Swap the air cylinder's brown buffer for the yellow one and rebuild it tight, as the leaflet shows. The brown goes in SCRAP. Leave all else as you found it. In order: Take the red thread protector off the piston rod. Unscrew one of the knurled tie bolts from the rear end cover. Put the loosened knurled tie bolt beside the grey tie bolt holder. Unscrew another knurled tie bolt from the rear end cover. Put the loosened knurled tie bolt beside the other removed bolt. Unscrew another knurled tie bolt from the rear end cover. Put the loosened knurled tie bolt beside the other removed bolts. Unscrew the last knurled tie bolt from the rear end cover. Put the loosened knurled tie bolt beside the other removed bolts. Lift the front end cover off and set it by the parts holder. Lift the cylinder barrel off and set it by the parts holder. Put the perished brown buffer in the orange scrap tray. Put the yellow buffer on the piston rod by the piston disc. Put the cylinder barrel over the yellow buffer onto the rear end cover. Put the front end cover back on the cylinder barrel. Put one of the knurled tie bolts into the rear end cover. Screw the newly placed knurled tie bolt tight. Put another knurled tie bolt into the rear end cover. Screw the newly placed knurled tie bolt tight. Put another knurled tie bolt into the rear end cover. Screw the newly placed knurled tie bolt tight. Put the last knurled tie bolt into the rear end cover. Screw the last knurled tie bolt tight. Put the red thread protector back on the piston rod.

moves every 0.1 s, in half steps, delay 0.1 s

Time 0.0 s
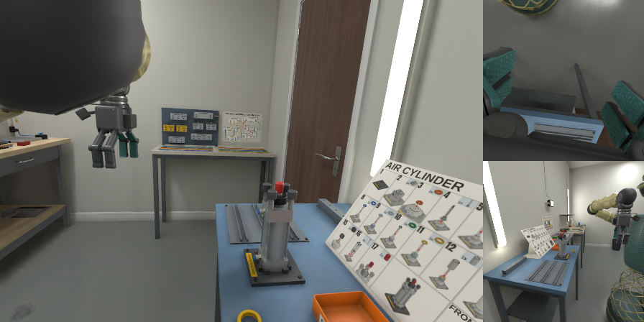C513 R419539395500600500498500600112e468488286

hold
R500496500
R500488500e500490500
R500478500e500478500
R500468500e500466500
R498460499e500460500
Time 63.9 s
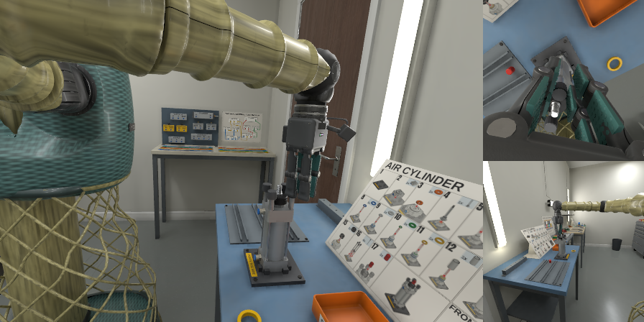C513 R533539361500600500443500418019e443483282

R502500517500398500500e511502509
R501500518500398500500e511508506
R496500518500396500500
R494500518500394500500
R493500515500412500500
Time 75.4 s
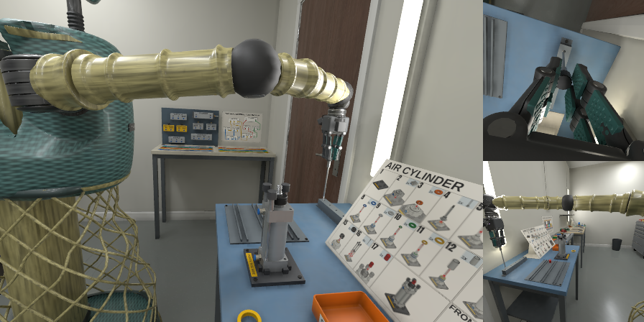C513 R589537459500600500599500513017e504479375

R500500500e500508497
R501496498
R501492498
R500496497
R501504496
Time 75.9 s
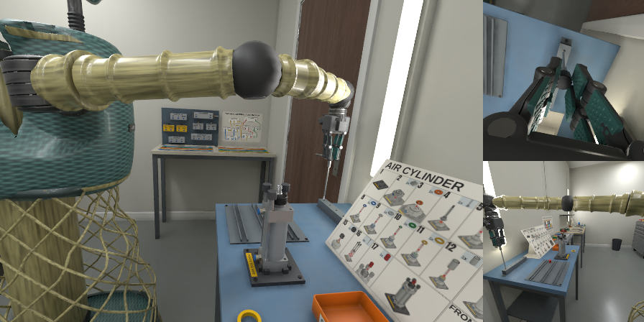C513 R589536459500600500599500513017e504480374

R502512497
R501512498
R500512500
hold
hold
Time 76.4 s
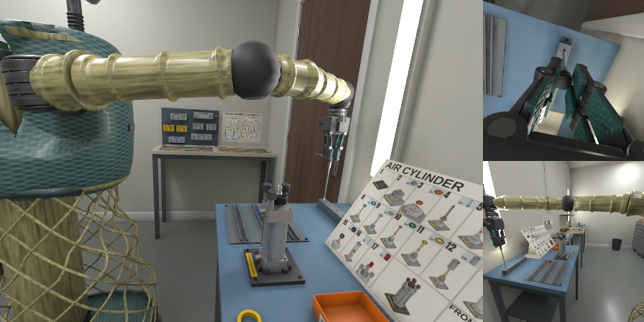C513 R589537458500600500599500513017e504480374

R500506500
R500502500
R500496500
R499492502
R495496503
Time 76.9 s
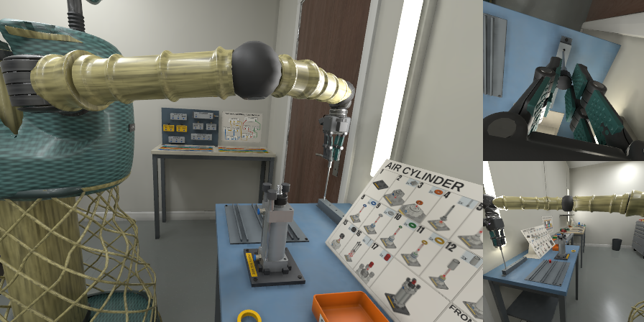C513 R589537458500600500599500513017e504480374

R492504504
R493510502
R497512500
R499512502
hold
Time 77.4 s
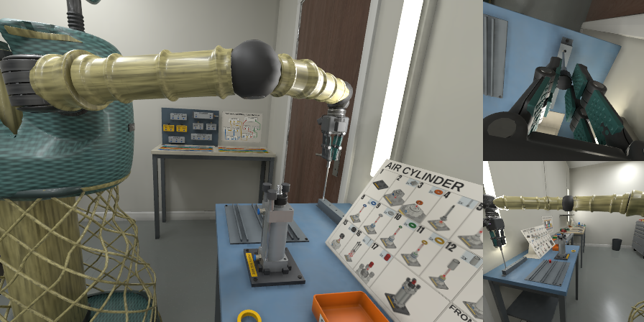C513 R588537459501600500599499513017e504480373

hold
R500506500
R500502500
R500496500
R499492502
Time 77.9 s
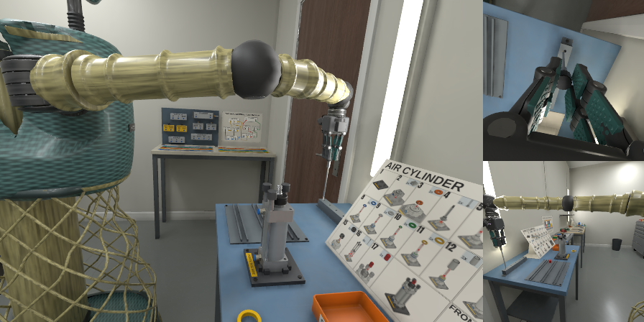C513 R588537459500600500599500513017e504480374

R502496501
R506504502
R506512502
R502512501
R500512500
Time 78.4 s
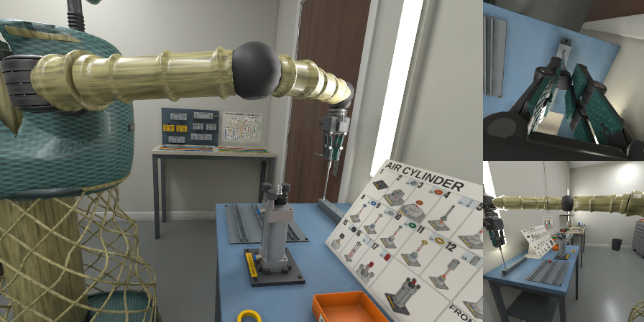C513 R589537459500600500599500513017e504480375

hold
hold
R500506500
R500502500
R500496500
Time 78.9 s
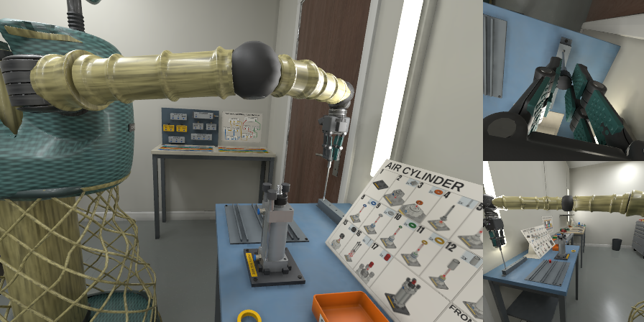C513 R589537459500600500599500513017e504480375

R498492499
R495496496
R494504495
R495510496
R497512500
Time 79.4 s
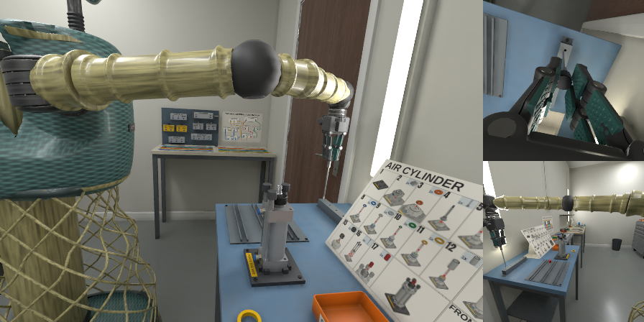C513 R589537458500600500599500513017e504480374

R499512502
hold
hold
R499504502
R499496502
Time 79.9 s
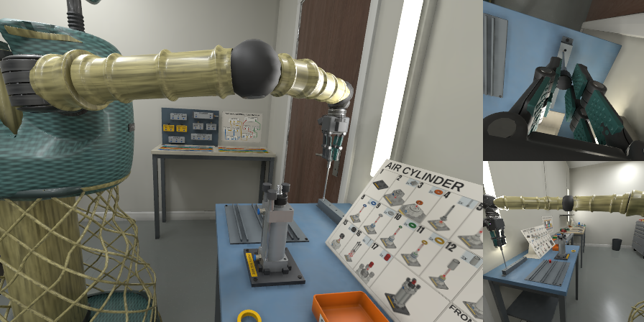C513 R588537458500600500599500513017e504480373

R499488502
R499480502
hold
hold
hold
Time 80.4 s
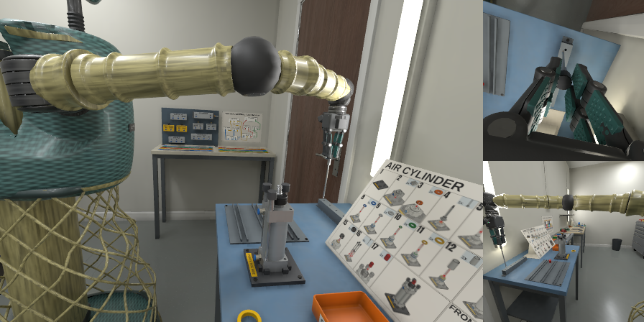C513 R588534458500600500599500513017e504478373

hold
hold
R503502505
R509508507
R508514506
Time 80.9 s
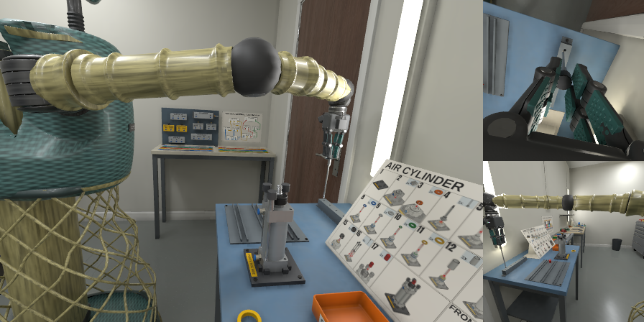C513 R589535459500600500599500513017e504479374

R503514502
R500512500
R498510499
R499506502
hold
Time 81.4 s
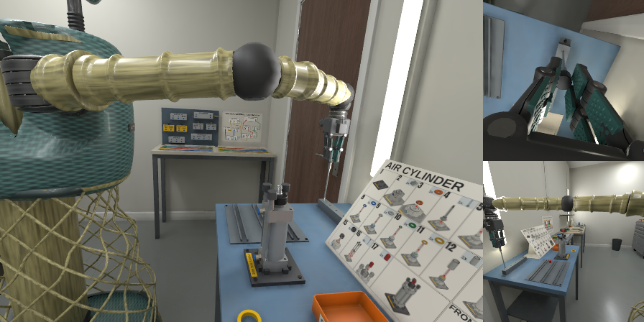C513 R590539459500600500599500513017e504480375

hold
hold
R500512500
R500524500
R497526500
R494518498
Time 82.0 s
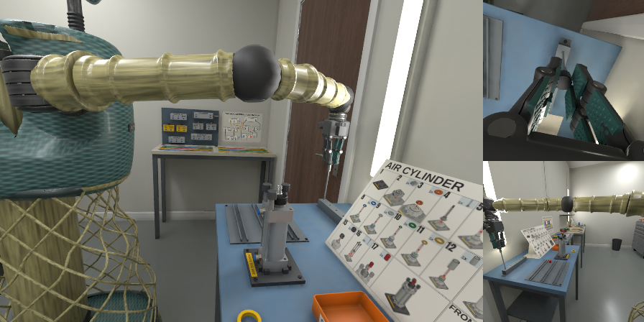C513 R590542459500600500599500513017e505482375

R490512497
R488506496
hold
hold
R499500502
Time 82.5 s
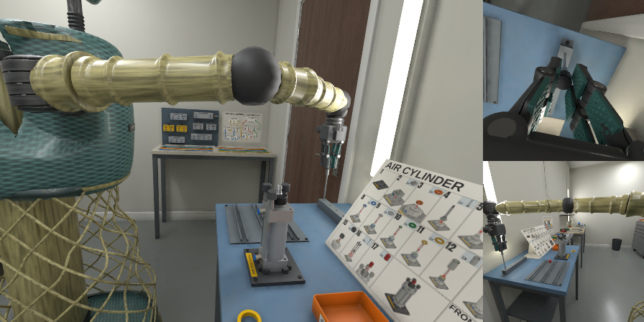C513 R588545459501600500599499513017e504483372

hold
R497500500499500502519
hold
hold
hold
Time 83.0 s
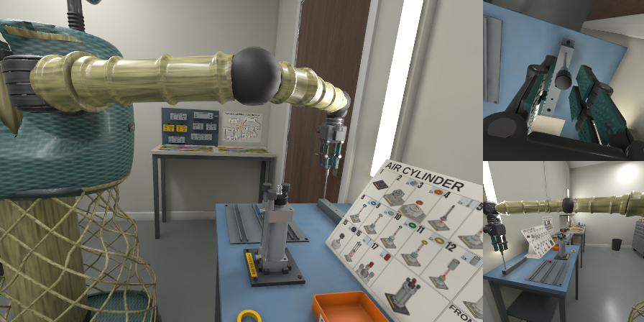C513 R588545459501600500599499513037e504483373

R500496500
R500478500
R498456499500502500500
R489430489500516500500
R475422473500536500500e490466461
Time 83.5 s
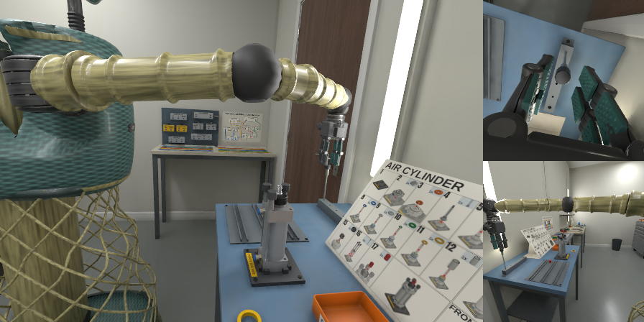C513 R588540458500600500599500512036e504481373

R460442453500562500500
R447476435499582502500
R443494430499590502500
R443500430500590503500
R440500430502592501500e465496406
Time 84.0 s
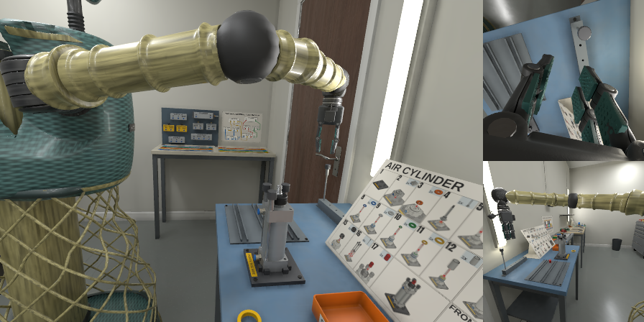C513 R577528445501600500589499454036e499473355

R440498430499592502500e464500413
R439500429499594502500
R440502430500594503500
R440502430500592503500
R440500430499592502500
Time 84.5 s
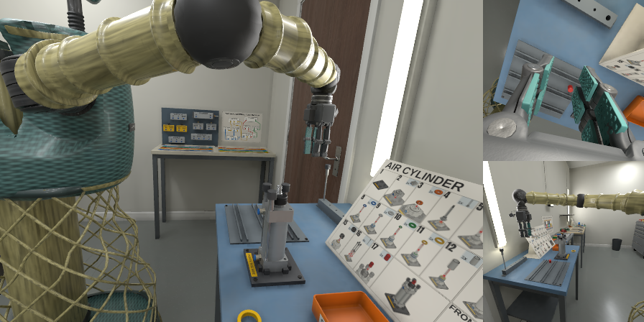C513 R561528426501600500521500402036e489471331

R439500432499592502500e450500425
R439500432500592503500
R440502430500590503500
R442502431499590502500
R440500430499592502500e441504436
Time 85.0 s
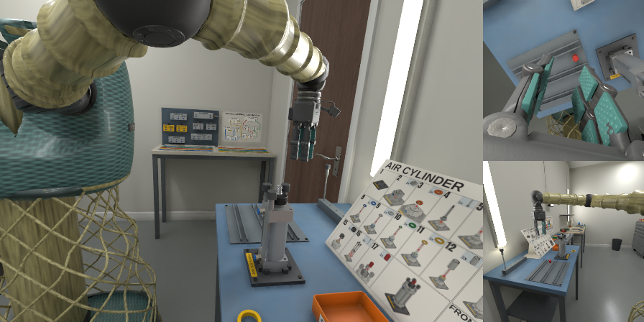C513 R543528405500600501433501426036e471470306

R440500430499592502500e438510436
R440500430499594502500e436508439
R440500430499594502500e431510438
R442500431500590503500e431512443
R446502437500584503500e431516446
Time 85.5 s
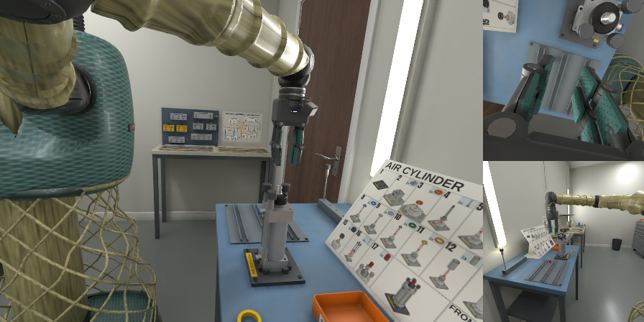C513 R528528388501600500400501496036e456472292

R459516452499564502500e449514462
R474528472499538502500e466494478
R490526490499518502500e485482493
R498514499e496484499
R499508502e500488503
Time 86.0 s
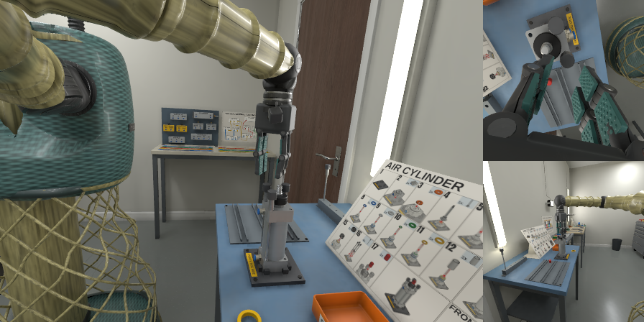C513 R519533377500600501411500545036e444473284

R499504502e500488503
hold
hold
hold
hold
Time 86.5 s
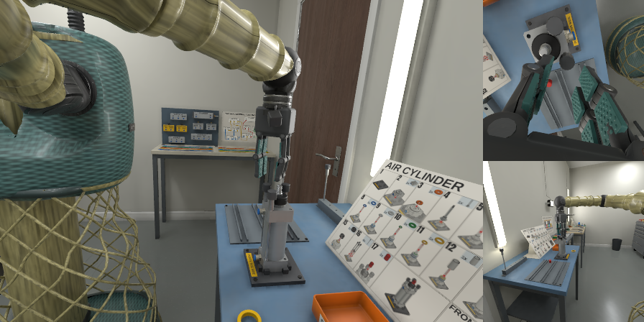C513 R519534377500600500411500545036e444470284

R499510502500500500490
R499518502e500498500
R499522502e502490504
R500520503e502488504
R500514503
